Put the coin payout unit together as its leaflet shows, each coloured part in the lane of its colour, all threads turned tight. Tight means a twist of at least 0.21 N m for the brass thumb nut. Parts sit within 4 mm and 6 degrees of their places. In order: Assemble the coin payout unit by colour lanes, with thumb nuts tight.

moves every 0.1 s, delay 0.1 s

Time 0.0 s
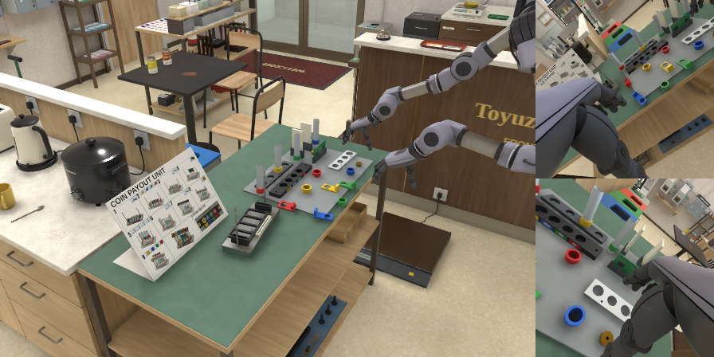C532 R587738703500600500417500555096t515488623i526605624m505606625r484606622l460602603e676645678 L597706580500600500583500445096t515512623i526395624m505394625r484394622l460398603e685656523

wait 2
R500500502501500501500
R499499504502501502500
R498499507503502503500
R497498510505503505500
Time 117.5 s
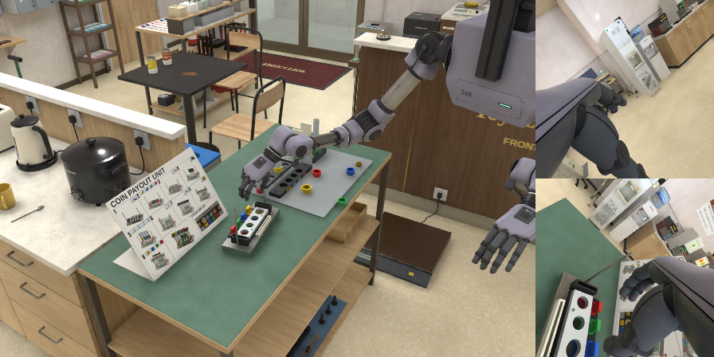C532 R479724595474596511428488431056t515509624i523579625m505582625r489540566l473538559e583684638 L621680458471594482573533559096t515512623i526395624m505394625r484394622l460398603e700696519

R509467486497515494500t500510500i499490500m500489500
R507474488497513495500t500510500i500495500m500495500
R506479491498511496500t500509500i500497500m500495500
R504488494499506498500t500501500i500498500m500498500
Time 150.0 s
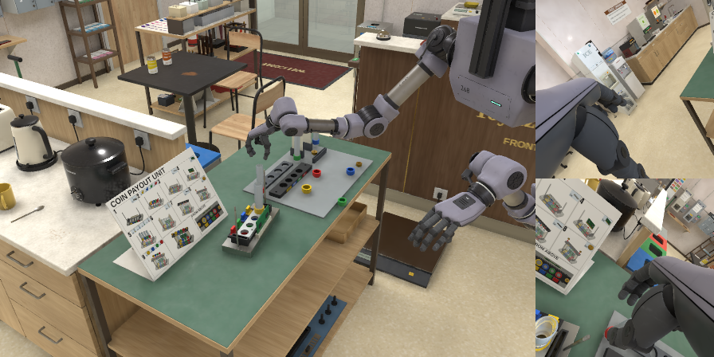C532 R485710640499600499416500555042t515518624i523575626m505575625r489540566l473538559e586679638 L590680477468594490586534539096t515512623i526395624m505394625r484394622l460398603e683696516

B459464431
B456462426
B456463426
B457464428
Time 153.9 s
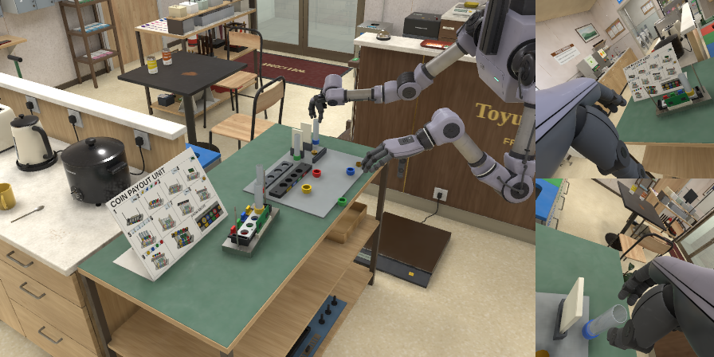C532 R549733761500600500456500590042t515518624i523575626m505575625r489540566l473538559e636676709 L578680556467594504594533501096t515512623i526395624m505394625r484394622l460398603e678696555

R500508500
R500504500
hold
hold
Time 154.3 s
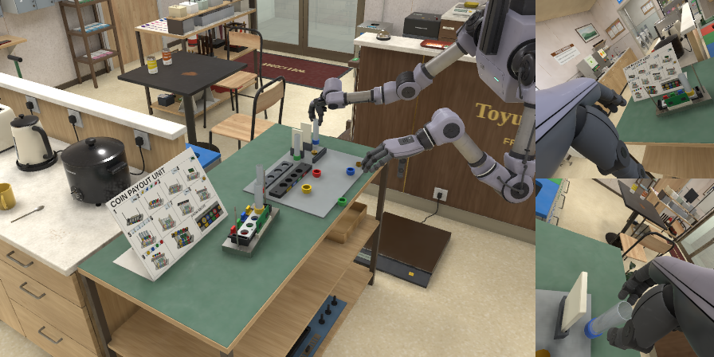C532 R549737761500600500456500590042t515518624i523575626m505575625r489540566l473538559e635675708 L578680556467594504594533501096t515512623i526395624m505394625r484394622l460398603e678696555

hold
Rt500504500i500496500m500497500
Rt500507500i499492500m500494500
Rt500510500i499490500m500491500
Rt500511500i499489500m500490500
Rt500509500i499494500
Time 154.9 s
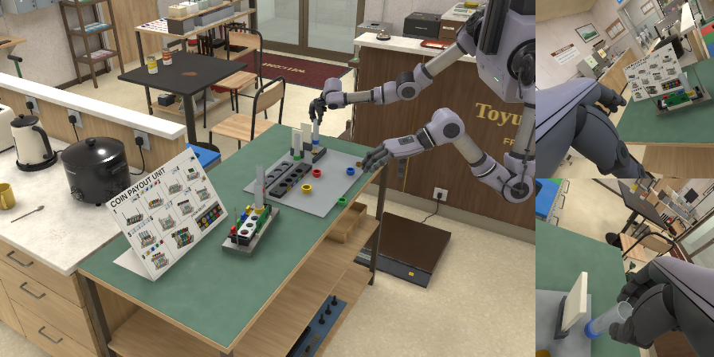C532 R549737761500600500456500590026t515526625i522566626m505567625r489540566l473538559e635675708 L578680556467594504594533501096t515512623i526395624m505394625r484394622l460398603e678696555

Rt500499499i500499499m500495500
Rt501510497i499493498m500497499r500500499
Rt502520494i499488497m500494497r500500497l500500498
Rt502521494i499489497m500494497
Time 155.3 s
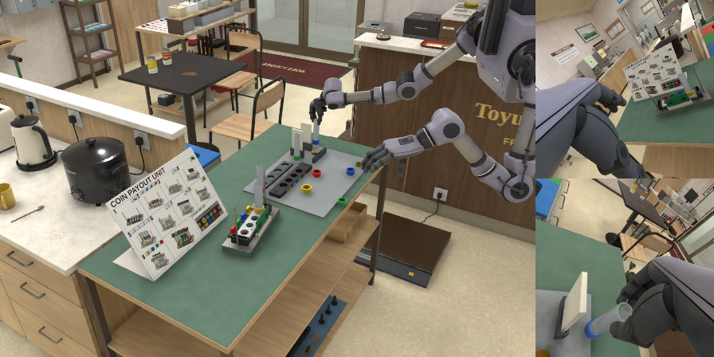C532 R549737761500600500456500590022t515527624i522564626m505563625r489540565l473538559e635675708 L578680556467594504594533501096t515512623i526395624m505394625r484394622l460398603e679696555

Rr500500497l500500497
R500493499t502518495m500493497r500500497
R500481500l500500498
R500467500r500500497l500500498
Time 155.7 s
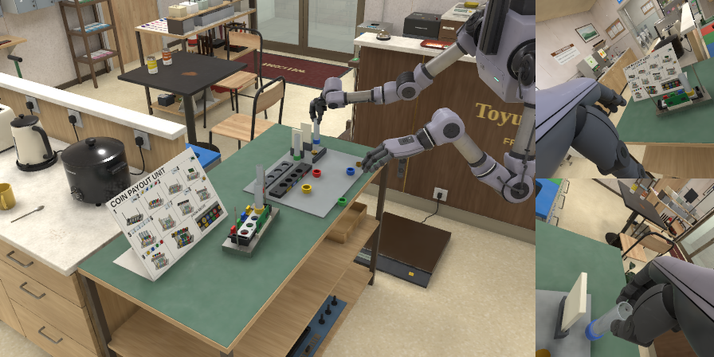C532 R549735761500600500456500590020t515529624i522564626m505564625r489540561l473538556e635675708 L578680556467594504594533501096t515512623i526395624m505394625r484394622l460398603e678696555

R500457501
R499450500t502519494i499488496r500501497l500501498
R499445500t502522493i499487496m500492497l500501498
R500445498499499500500t502524491i499486495m500490495r500501498l500501498
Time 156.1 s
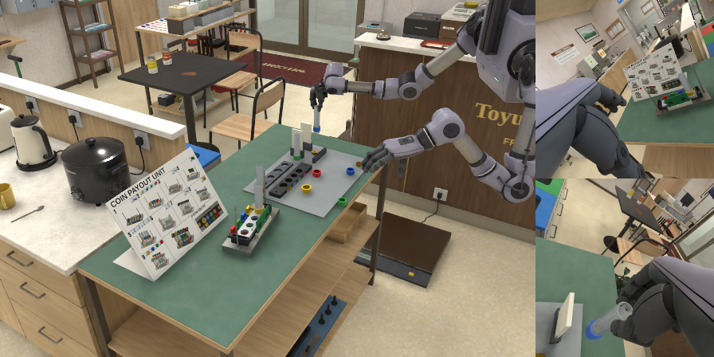C532 R549717761500600500456499590020t515528624i522564626m505563625r488541558l473538553e637676711 L578680556467594504594533501096t515512623i526395624m505394625r484394622l460398603e679696555

R500444497t503525491r500501499l500501498
R500445497i499485495r500501499
R499446496500499499500m500490496r500501499l500501499
R499451496
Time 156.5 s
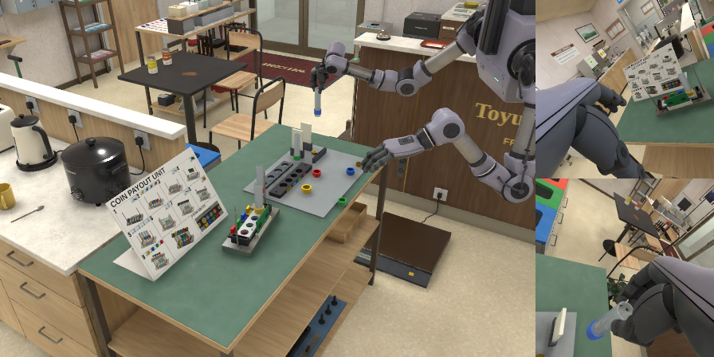C532 R549697760499600500455500589020t515529624i522564626m505563624r488542556l472539551e635673713 L578680556467594504594533501096t515512623i526395624m505394625r484394622l460398603e679696555

R500458496
R500471497
R500485498500499500500
R500497500
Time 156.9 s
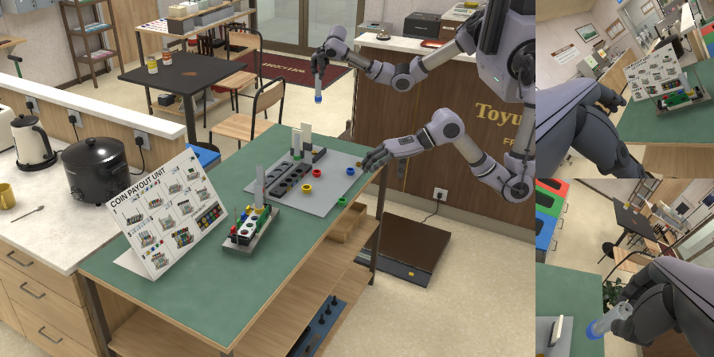C532 R549679758500600500454500589020t515529624i522564626m505563625r488542556l472540551e630668714 L578680556466594504594533501096t515512623i526395624m505394625r484394622l460398603e679696555

hold
hold
B501501503
B504503512
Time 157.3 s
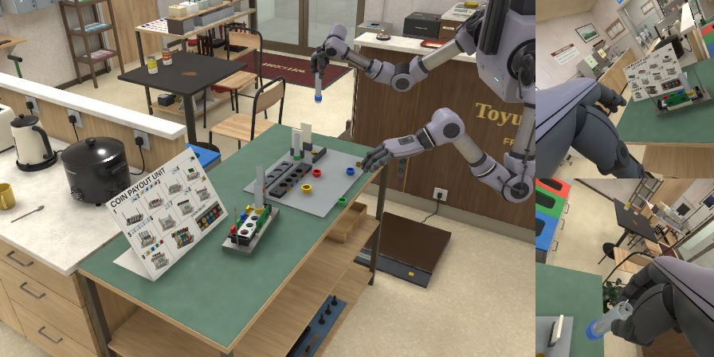C532 R549679758500600500453500589020t515529624i522564626m505563625r488542556l472540551e630668714 L578680556467594504594533501096t515512623i526395624m505394625r484394622l460398603e678696555

B509506525
B514510538
B518513550
B521516562
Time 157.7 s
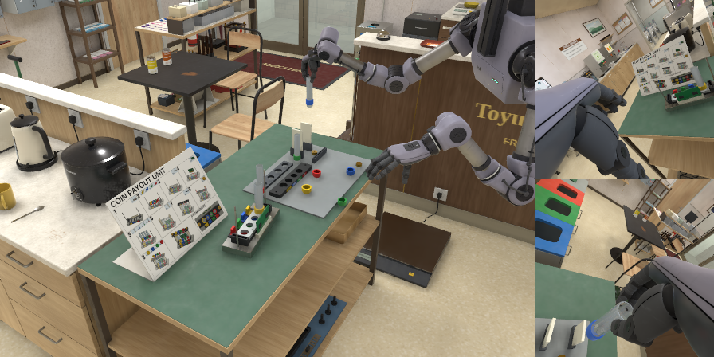C532 R535679744500600500447500585020t515529624i522564626m505563625r488542556l472540551e622668708 L580680544466594502594533509096t515512623i526395624m505394625r484394622l460398603e680696552

B523519570
B525520576
B527521579
B527521579
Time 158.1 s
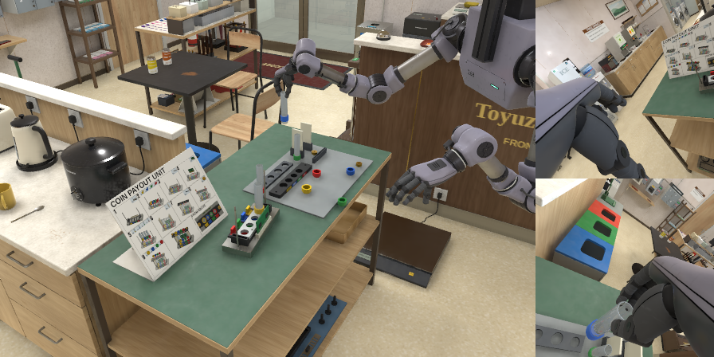C532 R505679700500600500431500572020t515529624i522564626m505563625r488542556l472540551e599668684 L590680514467594495590534528096t515512623i526395624m505394625r484394622l460398603e686696542

B527521579
B525520575
B523519571
B520516562
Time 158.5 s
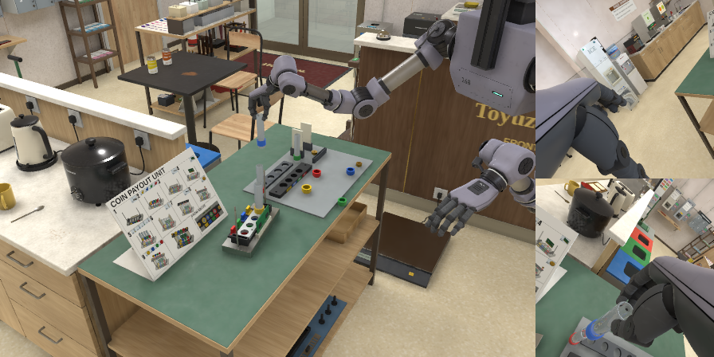C532 R483679647500600500416500555020t515529624i522564626m505563625r488542556l472540551e578668652 L607680485469594488582534547096t515512623i526395624m505394625r484394622l460398603e695696533

B517513551
B514510541
B510507527
B505504514
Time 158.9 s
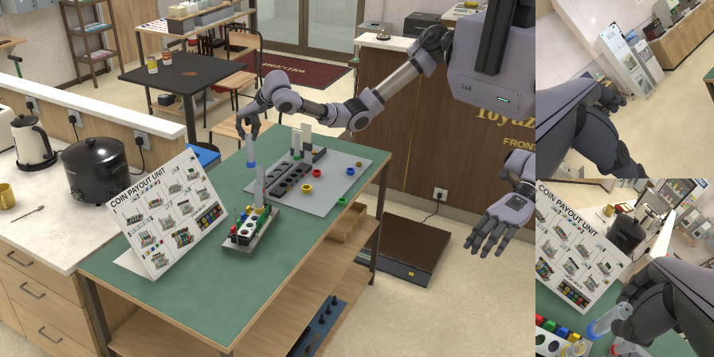C532 R476679612500600500410500543020t515529624i522564626m505563625r488542556l472540551e568668627 L621680468471594483574534558096t515512623i526395624m505394625r484394622l460398603e702696528

hold
hold
hold
hold
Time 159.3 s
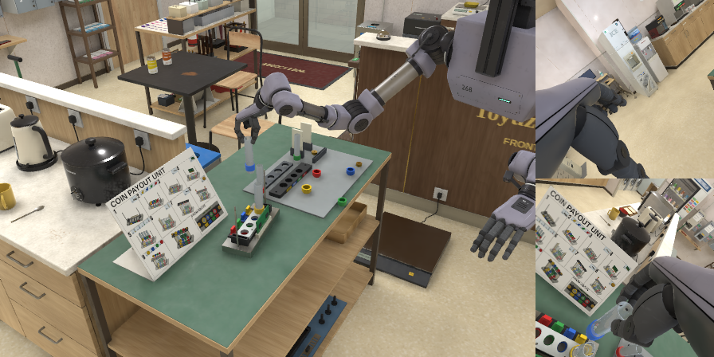C532 R476679609500600500409500542020t515529624i522564626m505563625r488542556l472540551e567668624 L623680467471594483574533559096t515512623i526395624m505394625r484394622l460398603e703696527

hold
hold
R502511498
R504523496499499501500
R506537494
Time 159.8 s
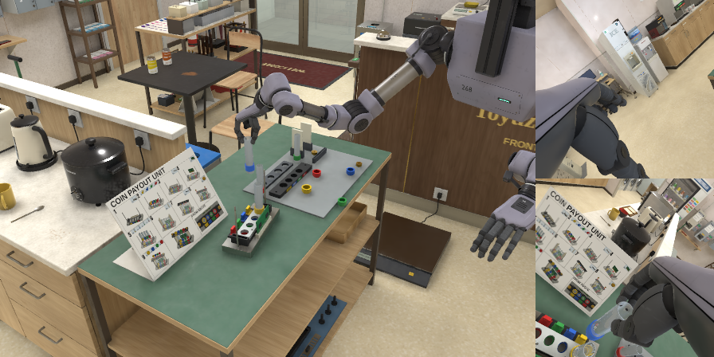C532 R476680608500600500409500542020t515529624i522564626m505563625r488542556l472540551e568669624 L623680467471594483574533559096t515512623i526395624m505394625r484394622l460398603e703696527

R505543494499499501500
R505549493499499501500
R505549495499499501500
R503550495
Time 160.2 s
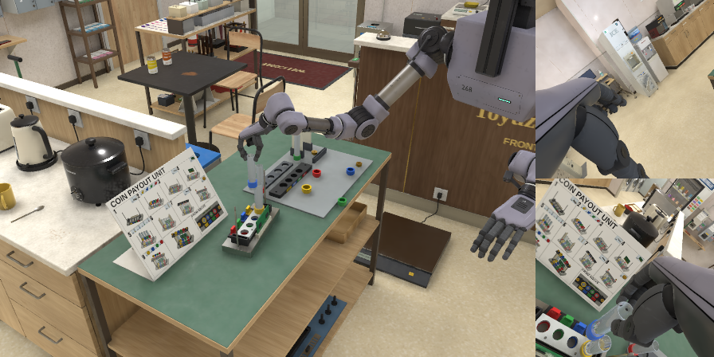C532 R478697606499600499408499540020t515529624i522564626m505563625r488542556l472540551e574675625 L623680467471594483574533559096t515512623i526395624m505394625r484394622l460398603e703696527

R502547496
R501540498
R501532499
R500522500
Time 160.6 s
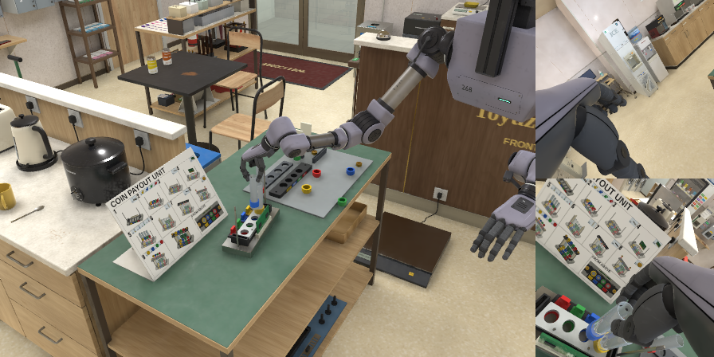C532 R479717604498600498408499540020t515529624i522564626m505563625r488542556l472540551e579679624 L623680467471594483574533559096t515512623i526395624m505394625r484394622l460398603e703696527

R499513499
R499505500
hold
hold
